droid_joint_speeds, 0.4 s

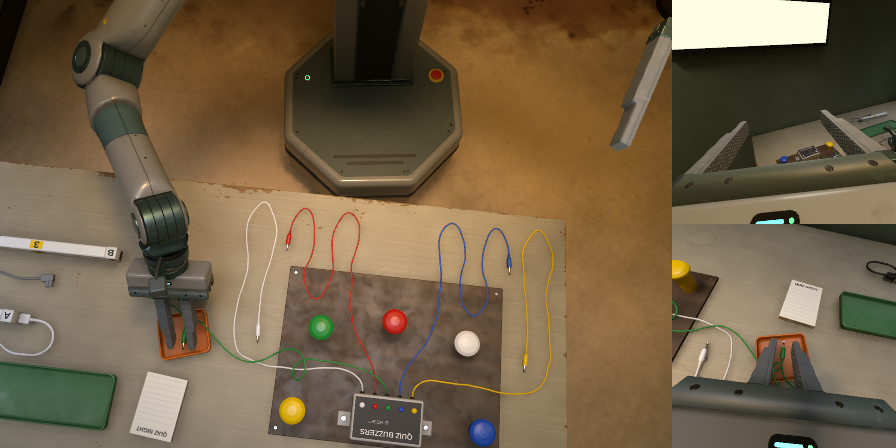R joints 37 44 -34 95 -146 69 33, 757 -404 782, 64 -4 -77, -6 -100 0, 26. L joints 72 60 -35 133 57 -65 -131, 628 233 1261, 88 -43 -19, -42 -90 9, 128. Torso joints 645. Base. Camera 837 -130 1784, -28 1 -96, 2 100 0

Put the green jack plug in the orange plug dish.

[0.09, 0.07, 0.04, 0.18, 0.10, 0.21, 0.03, 0.54, 0.00, 0.00, 0.00, 0.00, 0.00, 0.00, 0.00, 0.00, 0.000, 0.000, 0.000, 0.000]
